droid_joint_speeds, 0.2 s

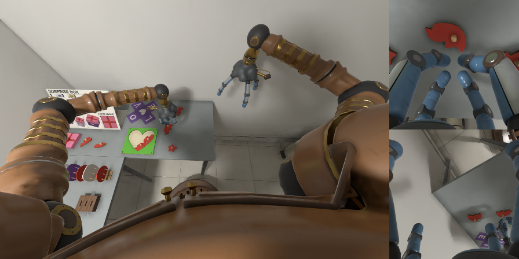R joints 67 79 -85 114 82 -99 -45, 610 -371 1129, 0 0 -100, 0 100 0, 195, tips 0 -110 179, 109 0 179, 0 109 179, -109 0 179. L joints 30 75 -109 97 72 -74 -74, 633 60 897, 0 0 -100, 82 57 0, 24, tips 0 22 179, 22 0 178, 0 -22 178, -21 0 178. Torso joints 459. Base. Camera 102 -14 1686, 47 -9 -88, -19 -98 0

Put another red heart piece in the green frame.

[0.00, 0.00, 0.00, 0.00, 0.00, 0.00, 0.01, 0.00, 0.000, 0.000, 0.000, 0.000, 0.000, 0.000, 0.000, 0.000, 0.000, 0.000, 0.000, 0.000, 0.09, -0.06, -0.12, -0.10, -0.06, 0.13, -0.12, 0.87, 0.000, 0.000, 0.000, 0.000, 0.000, 0.000, 0.000, 0.000, 0.000, 0.000, 0.000, 0.000, -0.002, 0.000, 0.000, 0.00]
